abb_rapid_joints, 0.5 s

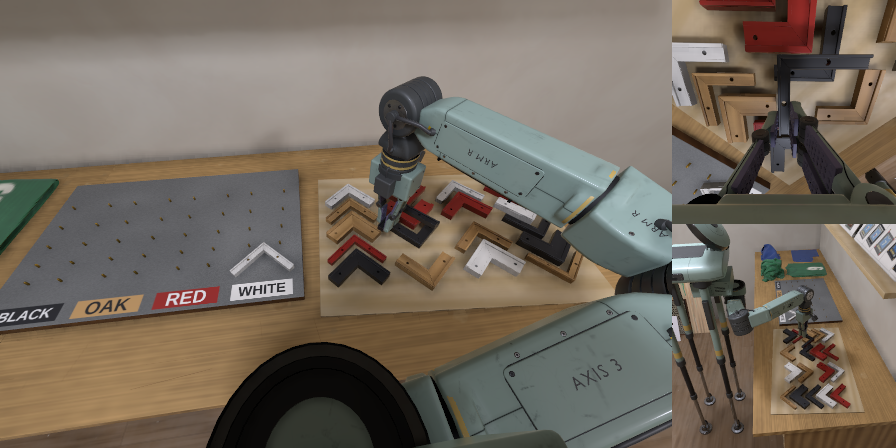R joints 87 103 -79 119 -73 93 84, 595 -174 90, 0 -1 -100, -76 -65 1, 13. Torso joints 619. Base. Head -8 50. Camera 232 -11 524, 64 -9 -77, -14 -99 0
MoveAbsJ [86.8,103.2,-78.7,119.3,-73.3,93.5,83.6], vmax, fine, tool0;
g_MoveTo 13.4;
Set_torso [618.9];
Set_base [0.0,0.0,0.0];
Set_head [-8.1,49.9];

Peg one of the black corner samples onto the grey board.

MoveAbsJ [70.1,105.2,-77.3,127.2,-70.2,90.6,107.7], vmax, fine, tool0;
g_MoveTo 7.6;
Set_torso [620.3];
Set_head [-8.0,49.9];
